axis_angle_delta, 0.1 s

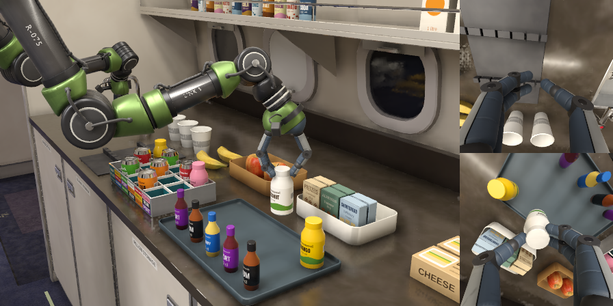R 564 -473 187, 1 0 -100, -59 81 0, 27, tips 0 -22 144, 12 22 146, -12 23 146. L 636 372 128, 0 0 -100, 16 99 0, 12, tips 0 15 145, 12 -14 147, -12 -14 146. Base. Camera -192 -1174 579, 62 72 -32, 76 -65 -1

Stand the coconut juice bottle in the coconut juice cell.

right position: 0.5 6.4 3.1; rotation: 0.55 0.83 -0.07 0.5; gripper: 1.2; thumb: 0.0 1.4 -0.4; index: 0.0 -1.2 -0.3; middle: 0.0 -1.2 -0.4
left position: 0.0 0.0 0.0; gripper: 1.2; thumb: 0.0 0.0 0.0; index: 0.0 0.0 0.0; middle: 0.0 0.0 0.0
base: 0.0 0.0 0.0
